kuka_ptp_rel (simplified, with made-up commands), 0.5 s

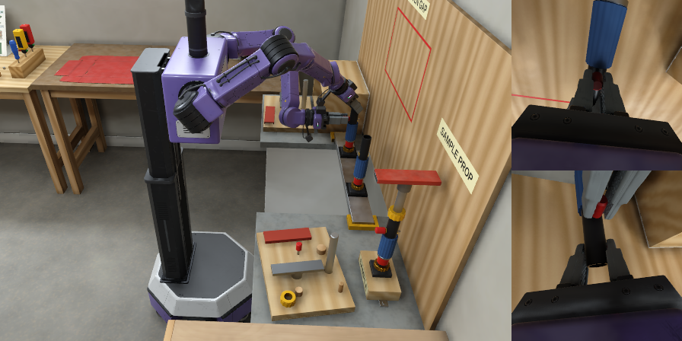R joints 127 -11 43 78 -71 -32 74, 618 119 1041, 61 28 -74, -42 91 0, 30. L joints 93 31 49 114 -163 -106 161, 582 118 988, 100 1 0, -1 100 0, 16. Torso joints 786. Base. Camera 283 -1321 1808, -2 80 -60, 100 4 1

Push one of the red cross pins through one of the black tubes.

R: PTP_REL {A1 -0.02, A2 -0.04, A3 -0.24, A4 0.01, A5 -0.16, A6 0.14, A7 0.10}
R: GRIP(50.3)
L: PTP_REL {A1 0.02, A2 -0.08, A3 -0.04, A4 -0.19, A5 -0.11, A6 0.16, A7 0.06}
L: GRIP(32.1)
